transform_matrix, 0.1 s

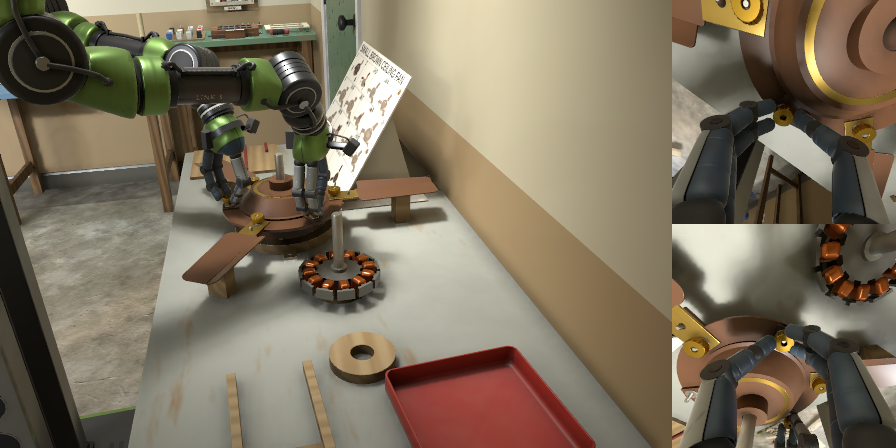R 476 -64 89, -3 -5 -100, -54 -84 6, 11, tips 0 -17 144, 12 10 145, -12 12 147. L 332 33 90, -4 5 -100, 56 -82 -7, 19, tips 0 19 144, 12 -17 146, -12 -17 145. Base. Camera 312 -995 526, 19 87 -45, 97 -23 -4
right matrix: 0.842 -0.539 -0.028 0.476 -0.540 -0.840 -0.053 -0.064 0.005 0.059 -0.998 0.089; gripper: 0.011; thumb: 0.000 -0.017 0.144; index: 0.012 0.010 0.145; middle: -0.012 0.012 0.147
left matrix: 0.827 0.562 -0.038 0.332 0.563 -0.825 0.053 0.033 -0.001 -0.065 -0.998 0.090; gripper: 0.019; thumb: 0.000 0.019 0.144; index: 0.012 -0.017 0.146; middle: -0.012 -0.017 0.145
base: 0.000 0.000 0.000

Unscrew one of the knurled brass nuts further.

right matrix: 0.998 0.057 0.003 0.474 0.057 -0.997 -0.051 -0.063 0.000 0.051 -0.999 0.089; gripper: 0.000; thumb: 0.000 0.002 0.135; index: 0.012 -0.005 0.138; middle: -0.012 -0.007 0.138
left matrix: 1.000 -0.003 0.000 0.331 -0.004 -0.998 0.057 0.032 0.000 -0.057 -0.998 0.095; gripper: 0.020; index: 0.012 -0.019 0.146; middle: -0.012 -0.019 0.145
